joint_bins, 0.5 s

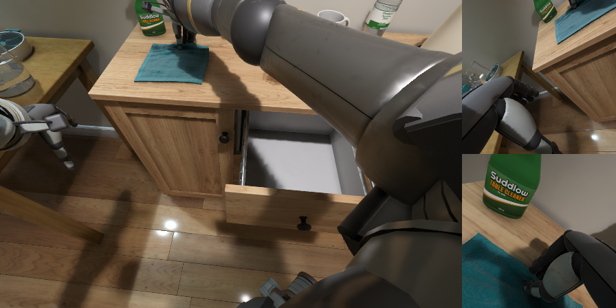R joints 113 22 -72 23 50 -53 54, 936 -350 814, 11 12 -99, 75 -67 0, 6, tips 13 20 105, 18 39 104, 4 38 105, -11 38 102, -24 40 92. L joints 86 29 -51 118 35 -92 44, 677 40 871, 4 -1 -100, -95 31 -4, 81, tips 13 10 103, 18 -89 104, 3 -89 105, -11 -90 102, -24 -88 86. Torso joints 113. Camera 305 -44 1185, 43 -35 -83, -63 -77 0

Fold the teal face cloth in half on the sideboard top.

129 144 124 168 120 106 146 0 128 135 125 127 124 126 128 126 127 128 128 128 128 128 128 128 128 128 129 128 128 128 255 128 128 128 128 128 128 128 128 128 128 128 128 128 128 128 128
